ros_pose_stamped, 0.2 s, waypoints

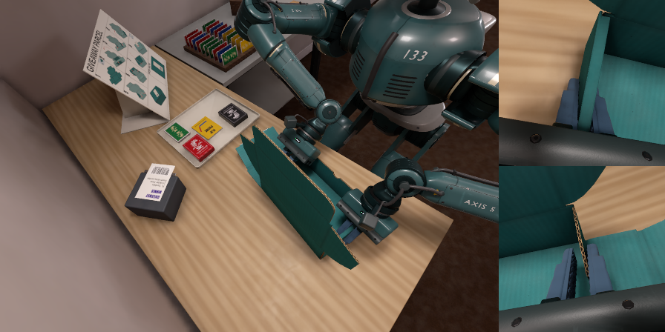R 479 -6 50, 82 -2 -57, -2 -100 0, 15. L 476 232 30, 57 -1 -82, -2 -100 0, 9. Base. Camera 690 276 617, -24 -50 -83, -81 58 -12
right_pose: {position: {x: 0.4786, y: -0.0064, z: 0.0496}, orientation: {x: 0.885, y: -0.007, z: 0.465, w: 0.005}}
right_gripper: {position: 0.0145}
left_pose: {position: {x: 0.4759, y: 0.2323, z: 0.0299}, orientation: {x: 0.955, y: -0.011, z: 0.296, w: 0.001}}
left_gripper: {position: 0.0093}
base: {forward: 0.0000, left: 0.0000, turn_left: 0.000}

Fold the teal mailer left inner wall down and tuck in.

right_pose: {position: {x: 0.4791, y: -0.0063, z: 0.0469}, orientation: {x: 0.883, y: -0.007, z: 0.469, w: 0.007}}
right_gripper: {position: 0.0202}
left_pose: {position: {x: 0.4772, y: 0.2324, z: 0.0279}, orientation: {x: 0.953, y: -0.010, z: 0.302, w: 0.000}}
left_gripper: {position: 0.0075}
base: {forward: 0.0001, left: 0.0001, turn_left: 0.000}
